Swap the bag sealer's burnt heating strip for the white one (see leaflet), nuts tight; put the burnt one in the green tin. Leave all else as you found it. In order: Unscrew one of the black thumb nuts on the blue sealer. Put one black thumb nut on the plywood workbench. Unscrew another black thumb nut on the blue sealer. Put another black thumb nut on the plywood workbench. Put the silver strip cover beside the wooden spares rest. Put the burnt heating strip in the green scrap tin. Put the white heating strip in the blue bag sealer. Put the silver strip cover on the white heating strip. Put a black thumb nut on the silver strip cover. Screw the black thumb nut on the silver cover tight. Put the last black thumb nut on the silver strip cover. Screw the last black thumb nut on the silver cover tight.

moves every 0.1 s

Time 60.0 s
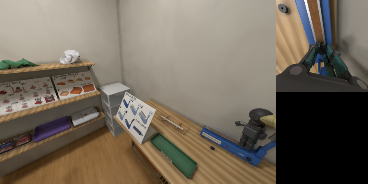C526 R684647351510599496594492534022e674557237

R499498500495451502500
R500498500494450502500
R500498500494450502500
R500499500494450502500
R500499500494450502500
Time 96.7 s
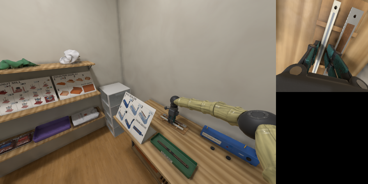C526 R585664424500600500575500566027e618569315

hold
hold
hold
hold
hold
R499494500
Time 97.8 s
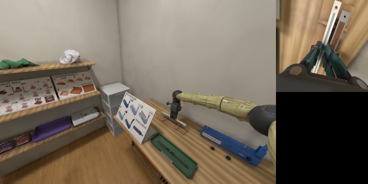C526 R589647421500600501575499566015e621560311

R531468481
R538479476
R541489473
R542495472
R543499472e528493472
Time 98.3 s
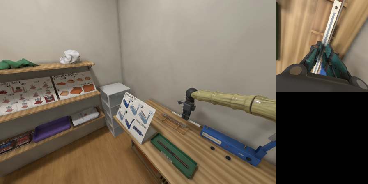C526 R610639408500600501575499566015e637552296

R543499473
R543498473
R543500472
R543500472
R543499472
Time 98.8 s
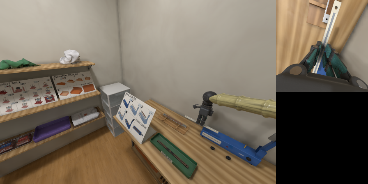C526 R634639392500600501575500566015e652550279

R543499472
R543499473
R542501473
R541501473
R538502475
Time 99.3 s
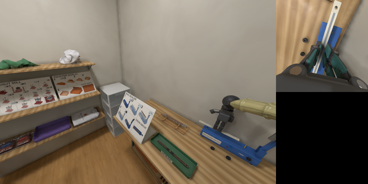C526 R657639377500600501575500566015e663551262

R533503479
R523507486
R513509492
R505506496
hold
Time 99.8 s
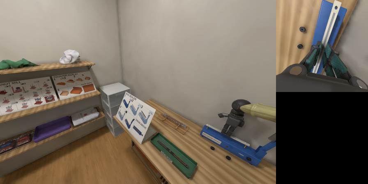C526 R667643371500600500575500566015e667553255

R499499500
hold
hold
R499501500
R500502500
R500503500
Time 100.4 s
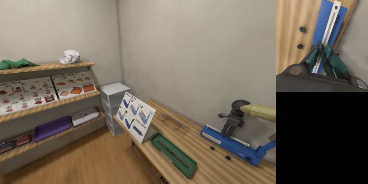C526 R667644371500600500575500566015e667553255

R500504500
R499505500
R499505500
R499505500
R500505500
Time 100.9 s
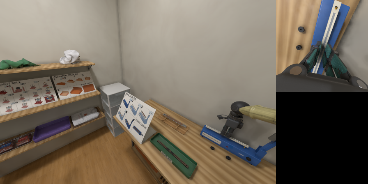C526 R667647371500600500575500566015e667555256

R500505500
R499505500
R499504500
R500504500
R500505500
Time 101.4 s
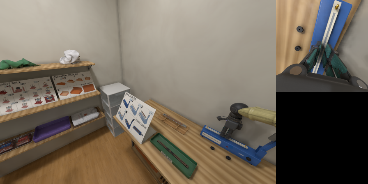C526 R667650371500600500575500566015e668556256

R499506500
R499504500
hold
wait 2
R500500500500500500510
hold
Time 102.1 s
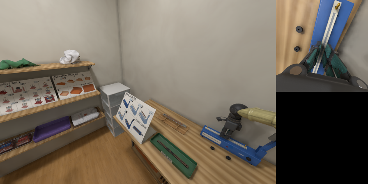C526 R667651371500600500575500566018e668557257

hold
hold
hold
R499494500
R499487500500500500503
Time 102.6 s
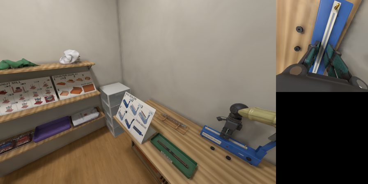C526 R667649371500600500575500566025e667556256

R497480503506500497500
R493476508515500493505
R483476515521500491500
R472480524522500490506
R465485531521500491500
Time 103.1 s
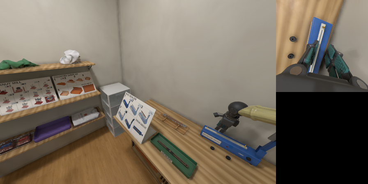C526 R658638380515594531573469561032e668548249

R461489534519500492500
R460492534519500492500e490492517
R461493534520500491505e491499520
R460495535518499494500
R459496535514498498500
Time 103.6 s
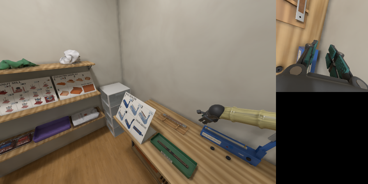C526 R637634399526576560567442546037e663545259

R459499534507498501503
R459502533500499504505
R460504533492499505500
R460505533486499506500e467503547
R460506532484500506500e465509548
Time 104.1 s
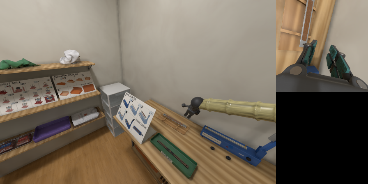C526 R615636417518584551571453553042e650546281

R460508532484500506504e462513548
R461512531482500506500e459521549
R463518529480500507500
R470526522479500507500
R481532513479500507500
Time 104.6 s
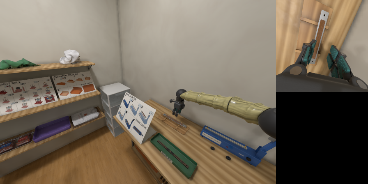C526 R596646431506599516575485565046e627560307

R490530506483500506500
R496524502489500504500
R499515499494500502500
R499506499498500500500
R499501500
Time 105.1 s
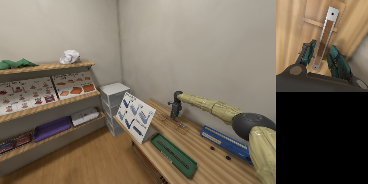C526 R594656432500600500575500566046e616573317

R501499500
hold
hold
hold
R501511500500500500497
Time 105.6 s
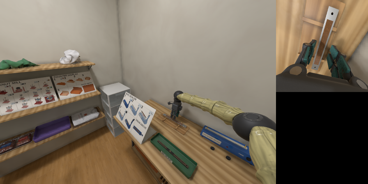C526 R595656432500600500575500566046e616573317

R502522500
R501525500
R500518500
R499510499500499500500
hold
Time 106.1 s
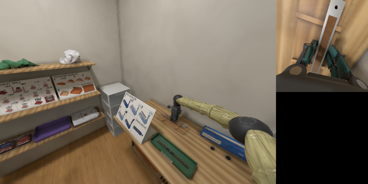C526 R595666432500600500575500567043e615579317

hold
R500499500500500500481
hold
hold
R500500500
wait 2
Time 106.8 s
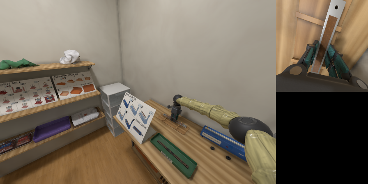C526 R595666432500600500575500567031e615579317

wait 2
R500494500500500500490
R500487499
R501476499
R503467497
R509461492
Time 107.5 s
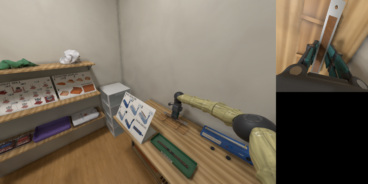C526 R596656432500600500575500567031e617573316

R516460485
R526467477
R533477472
R537487470
R538494468499501500500
